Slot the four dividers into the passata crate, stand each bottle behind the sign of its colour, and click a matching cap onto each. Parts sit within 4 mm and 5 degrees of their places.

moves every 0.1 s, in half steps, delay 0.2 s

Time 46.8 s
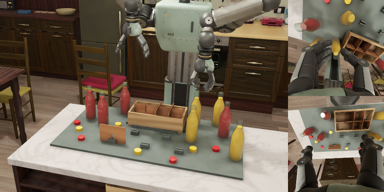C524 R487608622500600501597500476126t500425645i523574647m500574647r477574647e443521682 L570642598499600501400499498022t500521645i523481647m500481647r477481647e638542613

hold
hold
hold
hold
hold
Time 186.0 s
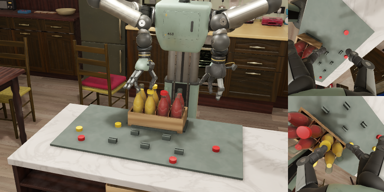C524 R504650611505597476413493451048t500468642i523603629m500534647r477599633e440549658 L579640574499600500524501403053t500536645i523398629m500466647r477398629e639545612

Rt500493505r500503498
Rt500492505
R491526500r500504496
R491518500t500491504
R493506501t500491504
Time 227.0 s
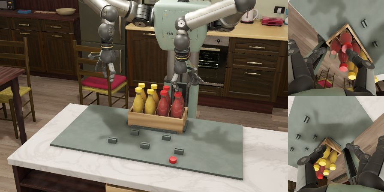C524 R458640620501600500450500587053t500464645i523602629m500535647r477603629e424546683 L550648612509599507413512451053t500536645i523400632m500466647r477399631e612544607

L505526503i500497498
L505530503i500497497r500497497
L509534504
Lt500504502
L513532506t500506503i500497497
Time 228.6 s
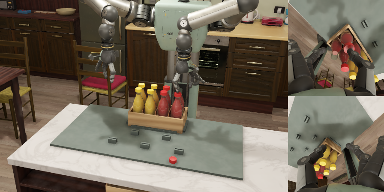C524 R458641620501600501450500587053t500464645i523602629m500535647r477603629e424546683 L551646611509599507413511451058t500542647i523400632m500466647r477400631e613542608

L489516438495514497500t500496498e463504498
L484538420490522498500e453512496
L482550415487528499500
L484556416485532500500
L486558416485532500500
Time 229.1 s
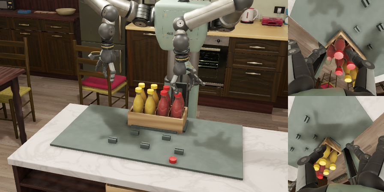C524 R458640620501600500450500587053t500464645i523602629m500535647r477603629e424546683 L546651593511599499407511465053t500536645i523400632m500466647r477400631e603544607

L486558416485532500500
L486560416484532501500e474556486
L486562416485534504500e481560485
L486562416485532504500e487566485
L485560418485532504500e491570487
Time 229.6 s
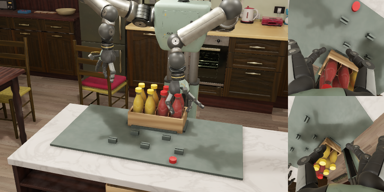C524 R458640620501600500450500587053t500464645i523602629m500535647r477603629e424546683 L541666572509598485401507491053t500536645i523400632m500466647r477400631e595556604

L486562421485532504500e497580488
L487562419486532507500e498582490
L487564419488528508500e488584497
L488558422489522506500e476580504
L490548436494514504500e465578510
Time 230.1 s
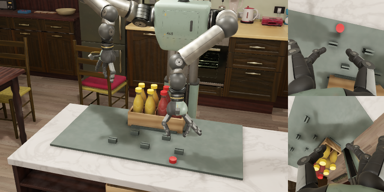C524 R458640620501600500450500587053t500464645i523602629m500535647r477603629e424546683 L535683548498596472402504520053t500536645i523400632m500466647r477400631e592576602

L494534455
L498518479497500501500
hold
hold
hold
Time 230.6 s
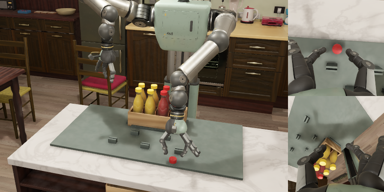C524 R458640620501600500450500587053t500464645i523602629m500535647r477603629e424546683 L532692535494595469404503528053t500536645i523400632m500466647r477400631e586588604

hold
hold
L498506504t500497500i500497498m500504500r500498498
L497512505t500495500m500506500
L497520505
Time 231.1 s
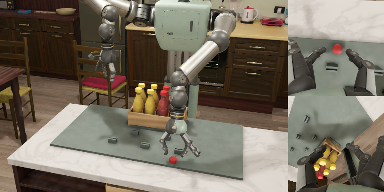C524 R458640620501600500450500587053t500464645i523602629m500535647r477603629e424546683 L532692535493595469404503528053t500536645i523400631m500466647r477400631e586588604

L499526506t500495500m500506500
L500524504t500495500m500506500
L503518503t500495500m500506500
L503508503t500495500m500506500e492524507
L503504503t500495500m500506500e495520506
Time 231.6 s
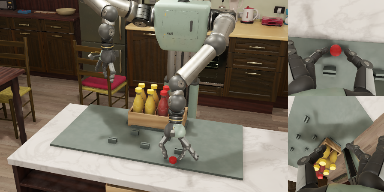C524 R458640620501600500450500587053t500464645i523602629m500535647r477603629e424546683 L531699536494595469404503528038t500530645i523398629m500474647r477400632e583593606

Lt500495500m500506500e495514506
Lt500499500m500502499
Lt500488496i500503502m500519492r500498499
Lt500476491i500506505m500535482r500501501
Lt500467485i500506505m500544473r500505504
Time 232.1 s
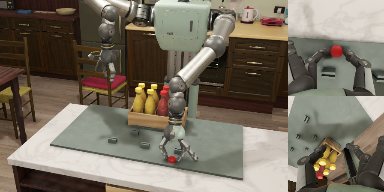C524 R458640620501600500450500587053t500464645i523602629m500535647r477603629e424546683 L531699536493595469404502528030t500527645i523398629m500479647r477400632e583595606

Lt500468485i500506505m500542474r500506505
L506496505i500506505m500542474r500507505
L507480510i500507505r500506505
L504460515500498500500t500472488i500507504m500540477r500506504
L507444536500494500500t500478492i500507504m500533484r500507504
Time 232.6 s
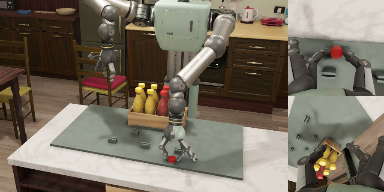C524 R458640620501600500450500587053t500464645i523602629m500535647r477603629e424546683 L531698536493595469404502528025t500524644i523407637m500482646r477408638e585594605

L507436561500490500500i500507504m500532484
L509430577500484500500t500477491i500507504m500534482r500505503
L511432582500476500500t500474489i500507504m500538478r500505503
L511434582502472501500t500471487i500506503m500542475r500505502
L511434582502472501500t500470486m500543473r500503501
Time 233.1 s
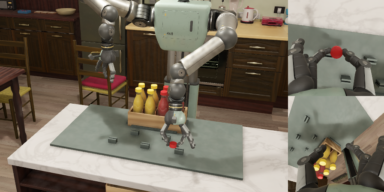C524 R458640620501600500450500587053t500464645i523602629m500535647r477603629e424546683 L533683550496595468402502518026t500524644i523417643m500481646r477415642e597579601

L511436582502472501500i500503501r500502501
L510434584500470500500r500503501e495440506
L511434582500470500500e478416514
L511434582502470501500e472406522
L512438585503470499500e469406530
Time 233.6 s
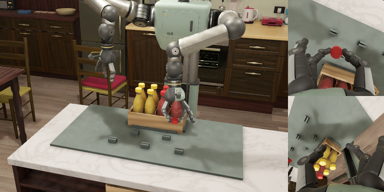C524 R458640620501600501450500587053t500464645i523602629m500535647r477603629e424546683 L536666572504595468400501491025t500524644i523423645m500481646r477421645e599564602

L513440587503472499500e465406537
L512444589502472501500e467412542
L512450594502470501500e469422543
L514458599503472499500e471438539
L513466601503476499500e476456533
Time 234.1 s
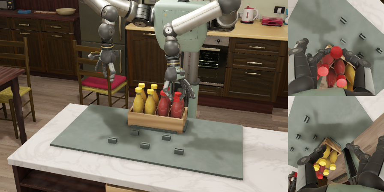C524 R458640620501600501450500587053t500464645i523602629m500535647r477603629e424546683 L540650595512595470406501466025t500524644i523423645m500481646r477422645e592539612

L511476600502484501500e474458537
L513486596500492500500e474464532
L512494580e477482520
L509502557e483498508
L506502529
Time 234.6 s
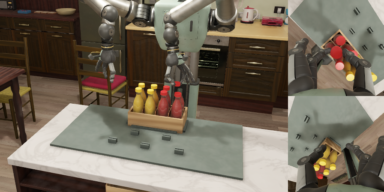C524 R458640620501600500450500587053t500464645i523602629m500535647r477603629e424546683 L544643620517595472412501452025t500524644i523423645m500481646r477422645e586528621

hold
hold
L502498501502500501500
hold
L504500502
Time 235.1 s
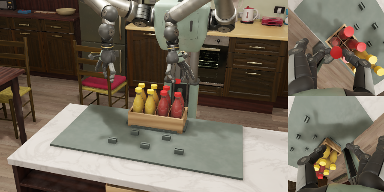C524 R458640620501600501450500587053t500464645i523602629m500535647r477603629e424546682 L544644625517595473413502452025t500524644i523423645m500481646r477422645e585529621

L508510497501500498500
L516518490
L519522487503500499500
L519526487
L512526492
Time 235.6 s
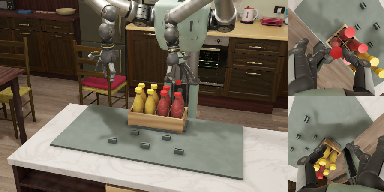C524 R458640620501600500450500587053t500464645i523602629m500535647r477603629e424546683 L546646624518595474413503452025t500524644i523423645m500481646r477422645e586531619

L507522499
L504518502
L502512501
L502506501
L504502502
